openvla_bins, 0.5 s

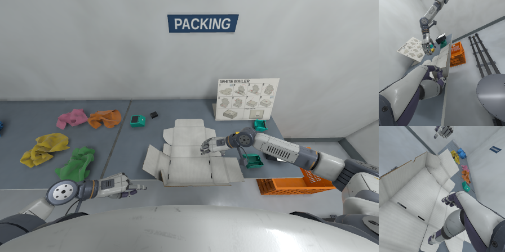R 128 150 691, -5 51 86, -100 -8 -1, 96, tips 15 -9 124, 21 103 125, 4 103 125, -12 103 122, -28 102 103. L -252 285 541, 21 60 77, -89 45 -11, 0, tips 33 -78 94, 29 -110 121, 5 -40 64, -10 -38 59, -22 -37 54. Base. Head 0 53. Camera 1557, 0 -60 -80

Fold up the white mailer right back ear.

213 101 141 110 125 145 254 128 128 128 128 128 128 128 128 128 128 128 128 128 128 128 128 125 126 131 128 129 0 128 128 128 128 128 128 128 128 128 128 128 128 128 128 128 128 128 128 128 128
